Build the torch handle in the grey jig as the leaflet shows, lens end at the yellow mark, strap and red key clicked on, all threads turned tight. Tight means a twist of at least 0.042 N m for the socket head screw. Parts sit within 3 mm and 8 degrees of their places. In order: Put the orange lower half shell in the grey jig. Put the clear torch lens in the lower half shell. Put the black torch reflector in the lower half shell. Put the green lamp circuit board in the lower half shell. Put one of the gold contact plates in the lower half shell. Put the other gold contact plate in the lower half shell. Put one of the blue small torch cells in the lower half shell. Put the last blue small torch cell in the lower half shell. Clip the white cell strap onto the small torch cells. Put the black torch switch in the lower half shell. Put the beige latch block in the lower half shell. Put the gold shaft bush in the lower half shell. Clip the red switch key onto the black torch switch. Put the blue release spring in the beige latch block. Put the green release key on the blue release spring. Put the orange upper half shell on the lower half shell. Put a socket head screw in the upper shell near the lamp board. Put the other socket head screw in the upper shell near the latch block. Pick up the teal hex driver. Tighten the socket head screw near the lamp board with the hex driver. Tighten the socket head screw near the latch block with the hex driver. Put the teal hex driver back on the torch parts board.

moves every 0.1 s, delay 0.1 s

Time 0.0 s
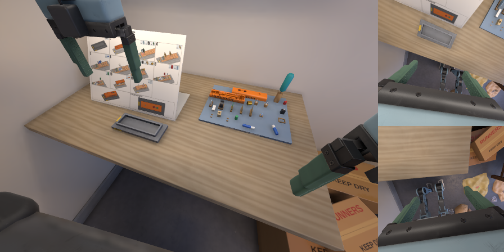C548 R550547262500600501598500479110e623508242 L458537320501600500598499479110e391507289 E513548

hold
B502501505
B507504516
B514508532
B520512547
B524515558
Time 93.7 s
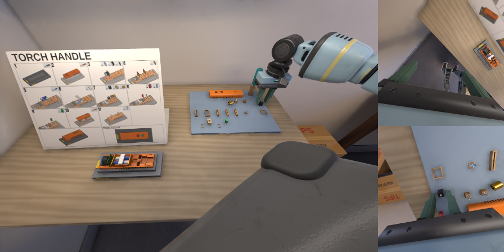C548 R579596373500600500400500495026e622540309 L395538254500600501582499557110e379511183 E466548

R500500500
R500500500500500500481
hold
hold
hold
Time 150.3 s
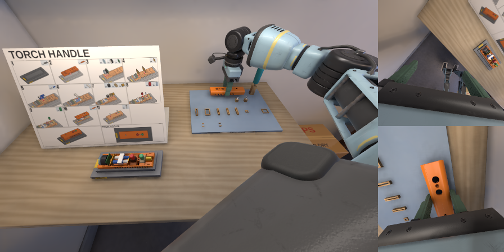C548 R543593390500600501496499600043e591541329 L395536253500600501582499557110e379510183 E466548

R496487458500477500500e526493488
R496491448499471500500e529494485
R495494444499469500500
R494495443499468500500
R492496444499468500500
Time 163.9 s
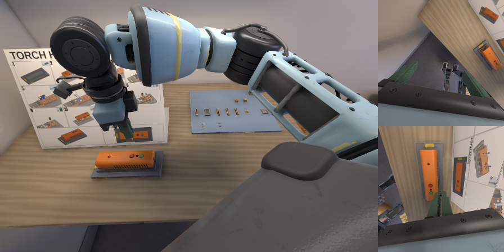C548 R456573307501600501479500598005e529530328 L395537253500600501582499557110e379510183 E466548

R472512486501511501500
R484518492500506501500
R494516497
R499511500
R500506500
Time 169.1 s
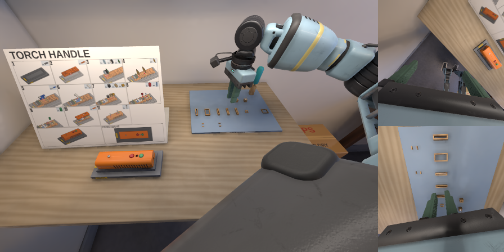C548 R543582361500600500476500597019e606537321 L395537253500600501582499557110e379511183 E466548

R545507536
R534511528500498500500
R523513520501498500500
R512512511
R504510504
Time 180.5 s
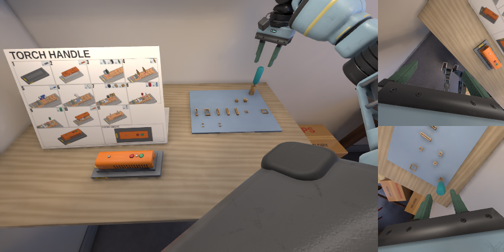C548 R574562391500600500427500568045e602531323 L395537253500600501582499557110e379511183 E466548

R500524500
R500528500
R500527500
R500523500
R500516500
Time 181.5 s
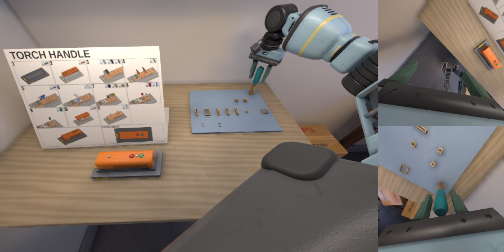C548 R574579391500600500427500569045e606537322 L395537253500600501582499557110e379511183 E466548

R500500500500500500460
R500500500500500500470
hold
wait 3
R500490500
R500479500
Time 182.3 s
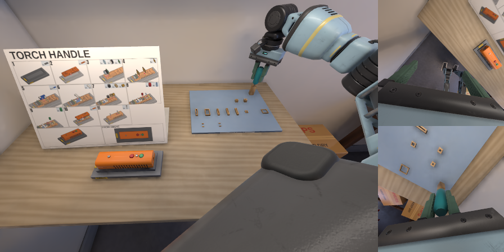C548 R574579391500600500427500569025e606537322 L395537253500600501582499557110e379510183 E466548

R499471500
R498469498500499500500e495488503
R489473491500494500500e499489501
R478480482500488500500
R466488472500481500500
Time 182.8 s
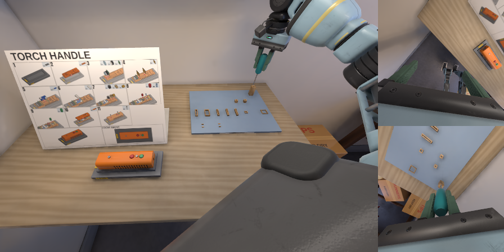C548 R570565388500600501423500564025e604533323 L395537253500600501582499557110e379511183 E466548

R457492464499476500500
R453497460499474500500
R452498460499473501500e496499503
R452499460499473501500e491497506
R451499460499473500500e485497509
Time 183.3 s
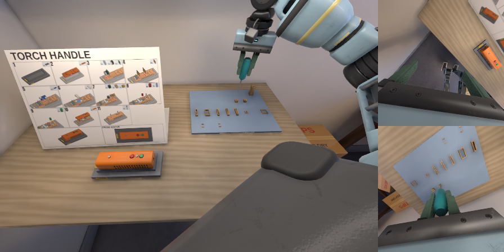C548 R546562368500600501402500522025e604533323 L395537253500600501582499557110e379511183 E466548

R450499461499473500500e480497511
R450499462499473501500e475496512
R450499463500473501500e470495513
R449499463500473500500e465495513
R450499464499474500500e461494513
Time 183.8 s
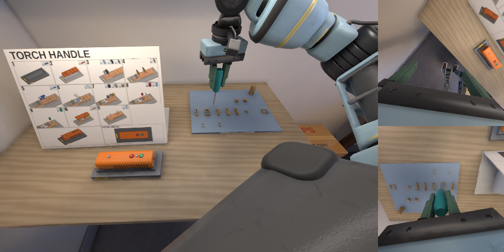C548 R519561347500600501405500470025e592530328 L395537253500600501582499557110e379511183 E466548

R450499465499474501500e459491511
R449499465500473501500e456486507 Le500500499
R448498466500473500500e451487505
R447499467500474500500e448494503
R446499468500474501500e446495499
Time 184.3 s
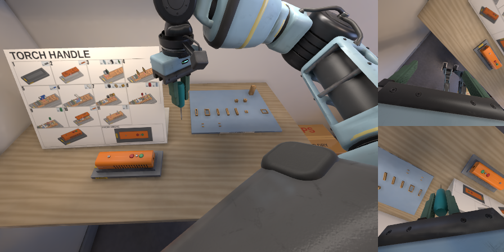C548 R490560327500600501432501427025e567525333 L395537253500600501582499557110e379511183 E466548

R447499469500473501500e444497495
R446498469500473500500e443495490
R446499470500474500500e445496486
R447500470500474501500e445499482
R452503473500477501500e454500481
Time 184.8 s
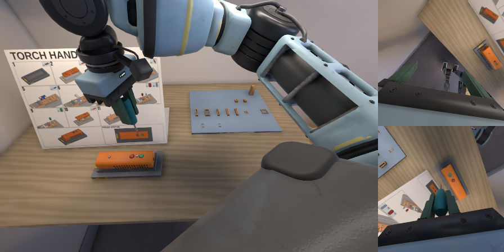C548 R460560310500600501477501403025e536523329 L395537253500600501582499557110e379511183 E466548

R459505478500480501500
R469509483501484501500
R479514489501490501500
R490514495500495501500
R497511499
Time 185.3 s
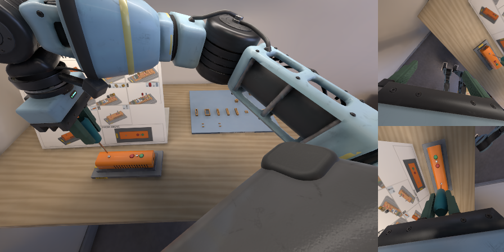C548 R443564300500600501507501400025e516524320 L395537253500600501582499557110e379510183 E466548

R500505501
hold
hold
R501500500
hold
R500500500
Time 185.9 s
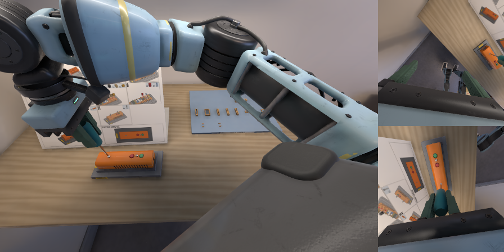C548 R442566300499600501507501400025e515526320 L395537253500600501582499557110e379510183 E466548

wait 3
R500502500
R499505500
hold
hold
R500500500
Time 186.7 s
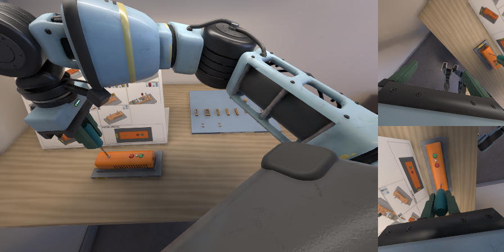C548 R442568300500600501507501400025e515527320 L395537253500600501582499557110e379510183 E466548

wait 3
R500501500
hold
hold
R500500500500503500500
R500499500500509500500
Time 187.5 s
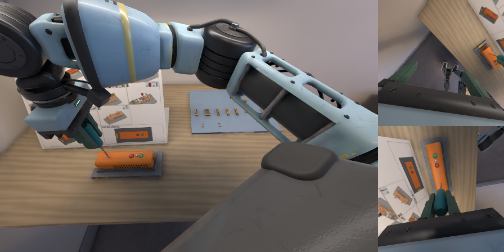C548 R442568300499600501507501400025e515527320 L395537253500600501582499557110e379510183 E466548

R500499500500525500500e499495499
R500499501500537500500
R500500501500527500500
R500501500
hold
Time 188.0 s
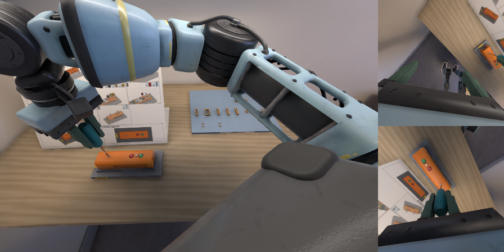C548 R442567300500600501465501406025e516526320 L395537253500600501582499557110e379510183 E466548

hold
R500500500500512500500
R501500500499525500500
R501500500499537500500e501495500
R501500500500547500500
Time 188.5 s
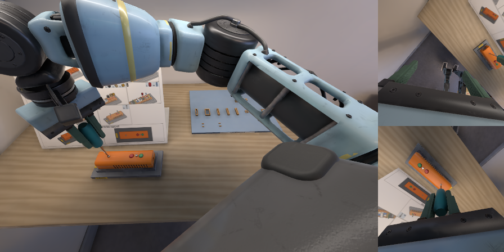C548 R442568300499600501442500418025e516526320 L395537253500600501582499557110e379510183 E466548

R500500500500551500500
R500500500500552500500e501496500
R500500500499552500500
R500500499499552500500e501494499
R500500499500551500500
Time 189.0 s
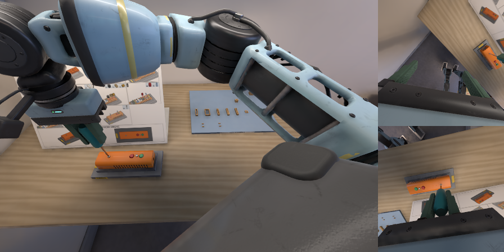C548 R442568300499600501400499502025e516523320 L395537253500600501582499557110e379510183 E466548

R500500499500551500500
R500500500499551500500e500495499
R500500500499552500500
R500500499500552500500e500492498
R500500499500552500500
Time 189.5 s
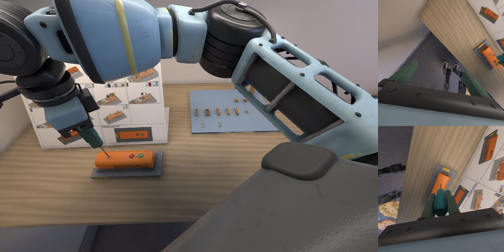C548 R443567300500600501447499585025e517520319 L395536253500600501582499557110e379510183 E466548

R500500500499552500500
R499500500499551500500e500493498
R499500500499551500500
R500500500500552500500
R500500500500552500500e501493498
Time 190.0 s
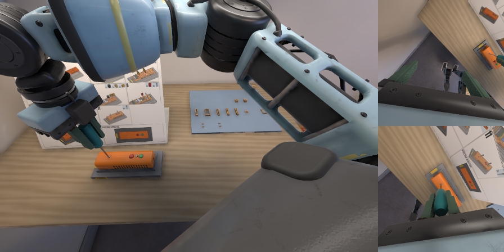C548 R442568300500600500542500591025e517517318 L395537253500600501582499557110e379510183 E466548

R500500500500551500500
R500500500500552500500
R500500500500552500500e500491497
R500500501500552500500
R500500501500551500500e500490496
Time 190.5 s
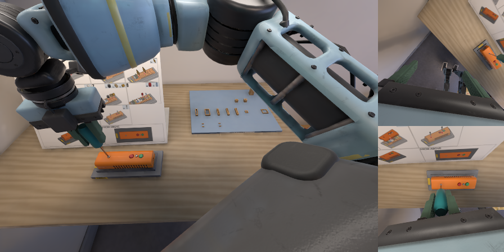C548 R442568300500600501599500515025e517513317 L395537253500600501582499557110e379511183 E466548

R500500500500552500500
R500500500500552500500
R501500500500551500500e500489495
R501500500500545500500
R500500500500511499500
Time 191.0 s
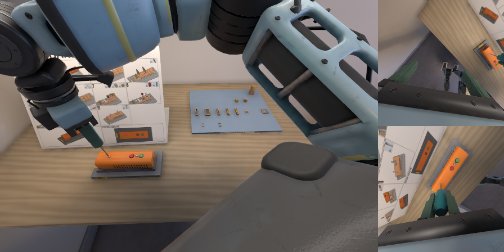C548 R442567300499600501567501426025e518507315 L395537253500600501582499557110e379510183 E466548

R500499500500477499500
R500498500500470500500
R500497500500477500500e501501501
R500496500500482500500
R500496500500482500500
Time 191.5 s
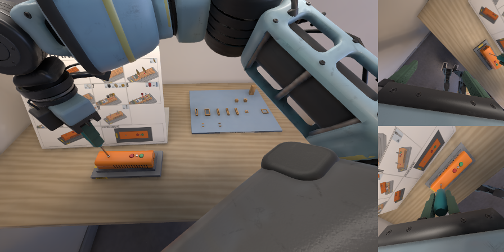C548 R442567300500600501586500450025e517509315 L395537253500600501582499557110e379510183 E466548

R500498500500469500500
R500499500500456500500e500507503
R500500500500450500500
R500500499500449500500e500508503
R501500500500449500500
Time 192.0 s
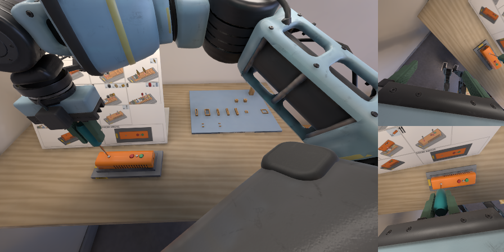C548 R442566300500600501598500521025e517512317 L395537253500600501582499557110e379510183 E466548

R500500500500449500500e500506502
R500501500500448500500
R500500500500448500500
R501500500500448500500e500506502
R501500500500449500500
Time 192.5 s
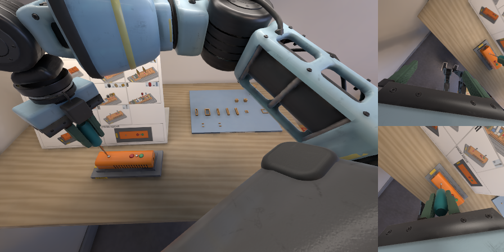C548 R443566300500600500537500593025e517516318 L395536253500600501582499557110e379510183 E466548

R500500500500448500500
R499500501500449500500e498507501
R500500501500448500500
R500500500500448500500e498503500
R500501500501448500500
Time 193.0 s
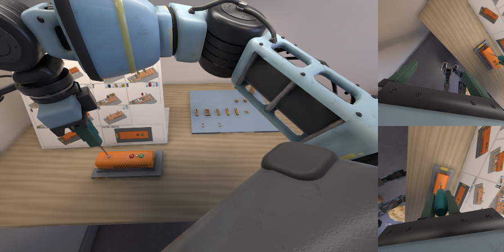C548 R443566300500600500442500581025e517520319 L395537253500600501582499557110e379510183 E466548

R500500500501449500500
R500500500500449500500e500506501
R499500500500448500500
R499500500500449500500e499503500
R500500500500449500500
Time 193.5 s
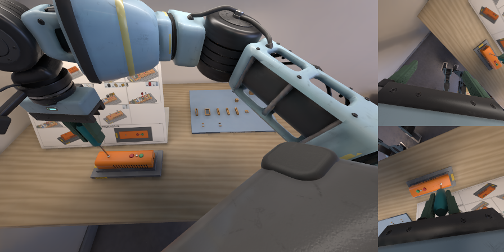C548 R442566300500600501400500497025e516523319 L395536253500600501582499557110e379510183 E466548

R500500500500448500500
R500500500500448500500e501503501
R499500500500448500500
R500500500500449500500
R500500500500449500500e501504501
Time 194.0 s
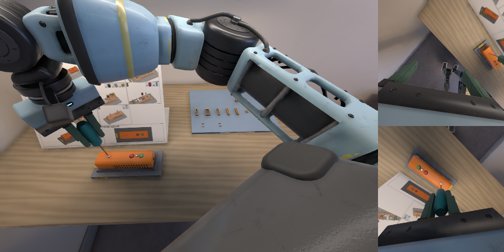C548 R442566300500600501448501414025e515525320 L395537253500600501582499557110e379510183 E466548

R500500500500452501500
R500500499500470500500
R500500500500490500500
hold
R500500500
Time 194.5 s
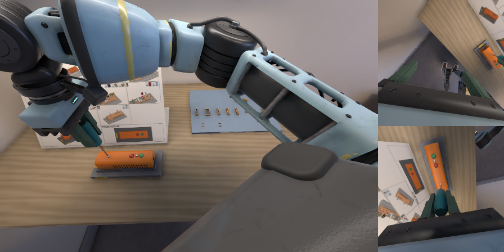C548 R442566300499600501502501400025e515526320 L395536253500600501582499557110e379510183 E466548

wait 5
R500501500
R500503500
R500504500
R500503501
hold
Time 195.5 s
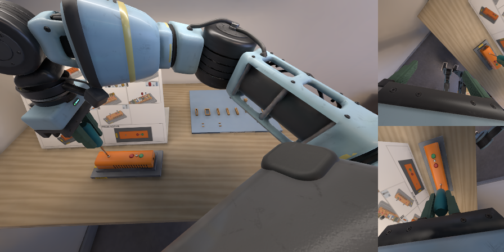C548 R442567300500600501501501400025e515527320 L395536253500600501582499557110e379510183 E466548

hold
R500500500500511500500e502495500
R500499500500525500500
R500499500500537500500
R501500500500546500500
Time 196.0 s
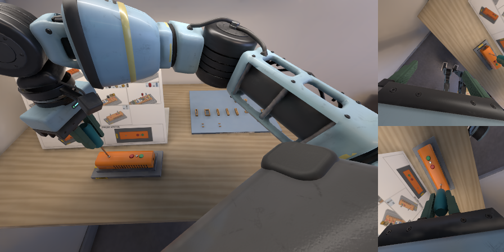C548 R442568300500600501476501403025e515526320 L395537253500600501582499557110e379510183 E466548

R501500500500550500500e501495500
R501500500500551500500
R500500500500552499500
R500500500500552499500e501494499
R501500500500552500500
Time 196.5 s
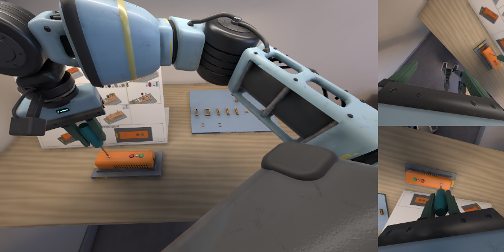C548 R442568300500600501406500465025e516525320 L395537253500600501582499557110e379510183 E466548

R501500500500551500500
R500500499500551499500e500495498
R500500499500552499500
R500500499500552500500
R500500500499552500500e503495500
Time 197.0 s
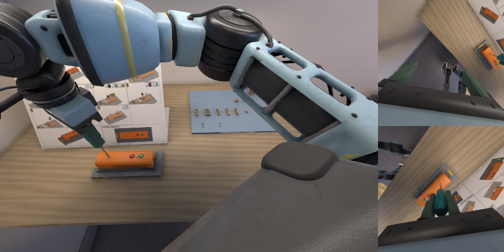C548 R443568300500600501419499559025e516522320 L395537253500600501582499557110e379510183 E466548

R500500500499551500500
R500500500500551500500
R500500500500551500500e502493499
R500500500500552500500
R500500500500552500500
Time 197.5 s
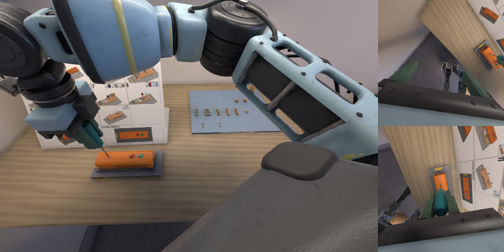C548 R443568300500600501504499600025e517519319 L395537253500600501582499557110e379510183 E466548

R499500500500551500500e501492498
R499500500500551500500
R500500500500552500500
R500500500500552500500e501493498
R500500500500551500500
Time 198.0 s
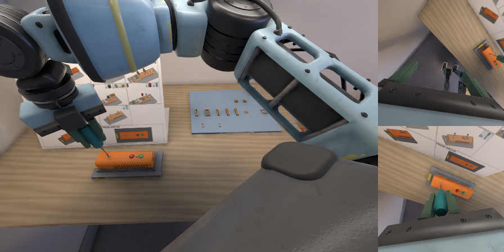C548 R442568300500600501586500551025e517516318 L395537253500600501582499557110e379511183 E466548

R500500500500551500500e501491497
R500500501500552500500
R500500501500552500500
R501500500500552500500e502490497
R501500500500552500500
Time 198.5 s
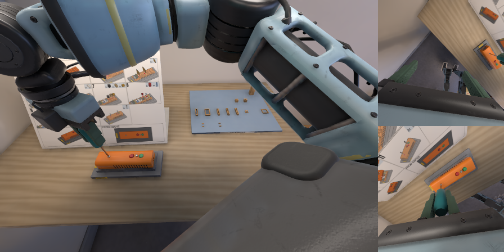C548 R442568300500600500590501456025e517511317 L395537253500600501582499557110e379510183 E466548

R500500500500544500500
R500500501500511499500
R500499500500477499500e499502500
R500498500500470500500
R500497500501477500500
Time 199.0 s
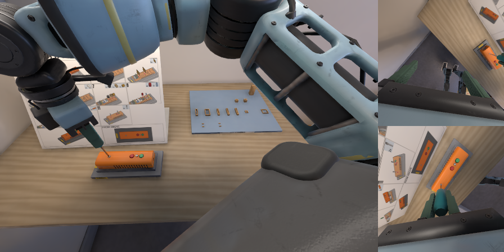C548 R442568300500600500578500437025e517509316 L395537253500600501582499557110e379510183 E466548

R500496500500482500500
R500496500500482500500
R500498500500470500500e501502501
R500500499500456500500
R500500499500449500500
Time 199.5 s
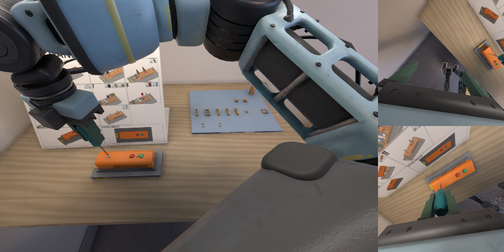C548 R442566300500600501598500481025e517511316 L395537253500600501582499557110e379510183 E466548

R501500500500448500500e499508503
R501500500500449500500
R500500500500449500500e500506502
R500500500500448500500
R500500500500448500500
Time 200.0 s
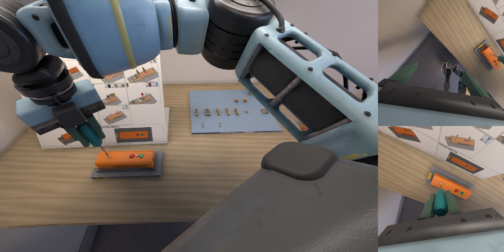C548 R443566300500600501576500564025e517515318 L395537253500600501582499557110e379510183 E466548

R500500500500449500500e498506501
R500500500500448500500
R500500500500448500500
R500500501500449500500e499506501
R500500501500448500500
